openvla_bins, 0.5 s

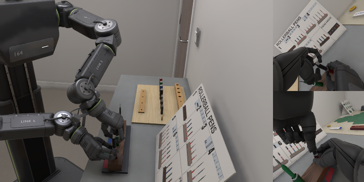R -78 207 774, 79 35 50, 33 45 -83, 7, tips 13 30 104, 19 48 106, 5 51 105, -9 36 47, -18 35 43. L -72 166 755, 5 87 48, -98 -5 20, 3, tips 7 -27 90, 23 -48 92, 6 -38 58, -8 -35 52, -18 -34 48. Base. Camera 616, 2 -89 -46

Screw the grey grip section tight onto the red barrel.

128 128 128 128 128 128 0 128 128 128 128 128 128 128 128 128 128 128 128 128 128 128 128 128 128 128 128 128 4 135 125 126 122 132 126 128 128 128 128 128 128 128 128 128 128 128 128
